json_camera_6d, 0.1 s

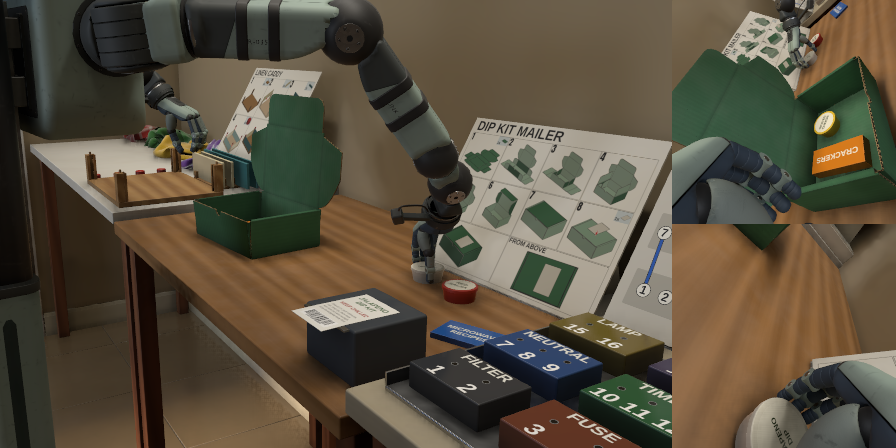R 156 80 1218, 1 97 25, -12 -25 96, 64, tips 13 1 105, 18 77 105, 3 78 105, -11 80 102. L -332 -170 1540, 12 97 21, -94 5 33, 20, tips 13 -23 104, 17 -55 105, 3 -56 106, -11 -56 102. Base. Camera 1198, 0 -97 -25
{"right": {"position": [0.156, 0.080, 1.218], "rotation": [-0.993, 0.036, -0.113, -0.118, -0.249, 0.961], "gripper": 0.064, "thumb": [0.013, 0.001, 0.105], "index": [0.018, 0.077, 0.105], "middle": [0.003, 0.078, 0.105], "ring": [-0.011, 0.080, 0.102]}, "left": {"position": [-0.332, -0.170, 1.540], "rotation": [-0.306, 0.238, -0.922, -0.944, 0.049, 0.326], "gripper": 0.020, "thumb": [0.013, -0.023, 0.104], "index": [0.017, -0.055, 0.105], "middle": [0.003, -0.056, 0.106], "ring": [-0.011, -0.056, 0.102]}, "base": [0.000, 0.000, 0.000]}

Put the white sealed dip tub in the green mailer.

{"right": {"position": [0.156, 0.080, 1.218], "rotation": [-0.993, 0.035, -0.113, -0.118, -0.249, 0.961], "gripper": 0.056, "thumb": [0.013, 0.006, 0.105], "index": [0.018, 0.072, 0.105], "middle": [0.003, 0.073, 0.105], "ring": [-0.011, 0.076, 0.102]}, "left": {"position": [-0.332, -0.170, 1.540], "rotation": [-0.306, 0.238, -0.922, -0.944, 0.049, 0.326], "gripper": 0.020, "thumb": [0.013, -0.023, 0.105], "index": [0.017, -0.055, 0.105], "middle": [0.003, -0.056, 0.106], "ring": [-0.011, -0.056, 0.102]}, "base": [0.000, 0.000, 0.000]}
